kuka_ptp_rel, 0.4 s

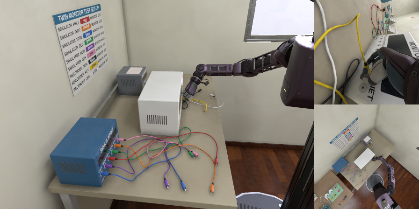R joints 38 45 -36 66 98 -64 -120, 562 -265 44, 56 7 -82, -18 98 -4, 2, tips 15 28 89, 16 48 91, 6 38 53, -9 37 46, -18 35 42. Torso joints 713. Base. Camera 316 854 666, 31 -81 -49, -94 -33 -4

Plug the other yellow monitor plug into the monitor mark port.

PTP_REL {A1 0.54, A2 -0.59, A3 -0.10, A4 -1.23, A5 -0.08, A6 -0.23, A7 -0.59}
GRIP(0.1)
SET_thumb({thumb_x 0.0, thumb_y 1.6, thumb_z -1.1})
SET_index({index_x 0.2, index_y -1.0, index_z -1.0})
